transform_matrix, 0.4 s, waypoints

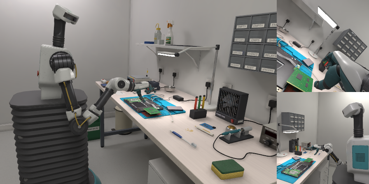R 526 -261 135, 62 -1 -78, 78 4 62, 50, tips 15 2 124, 16 92 126, 6 44 74, -10 41 66, -21 39 60. Camera -15 -1268 460, 41 88 -26, 91 -41 4
matrix: -0.027 0.784 0.620 0.526 0.999 0.041 -0.008 -0.261 -0.032 0.619 -0.785 0.135; gripper: 0.050; thumb: 0.015 0.002 0.124; index: 0.016 0.092 0.126; middle: 0.006 0.044 0.074; ring: -0.010 0.041 0.066; little: -0.021 0.039 0.060

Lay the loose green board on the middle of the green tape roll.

matrix: -0.018 0.635 0.772 0.514 0.998 0.055 -0.022 -0.267 -0.056 0.770 -0.635 0.147; thumb: 0.016 0.003 0.124
